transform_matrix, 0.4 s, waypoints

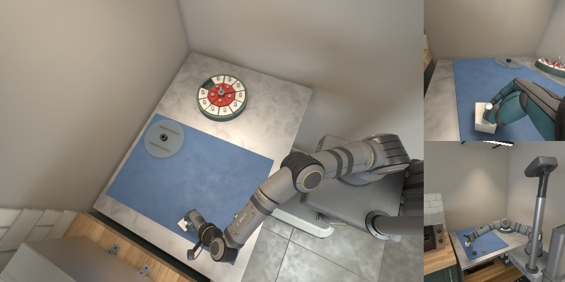R 531 433 52, 44 38 -81, 65 -76 0, 5, tips 13 26 105, 13 50 106, 5 37 62. Base. Camera 374 345 855, 24 -28 -93, -90 -43 -10
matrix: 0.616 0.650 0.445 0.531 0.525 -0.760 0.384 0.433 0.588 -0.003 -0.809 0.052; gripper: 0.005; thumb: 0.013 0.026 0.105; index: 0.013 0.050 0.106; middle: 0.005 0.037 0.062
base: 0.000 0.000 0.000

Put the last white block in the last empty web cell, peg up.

matrix: 0.616 0.651 0.445 0.531 0.525 -0.759 0.384 0.433 0.588 -0.003 -0.809 0.059; gripper: 0.000; thumb: 0.014 0.033 0.103; index: 0.014 0.043 0.103; middle: 0.005 0.037 0.059
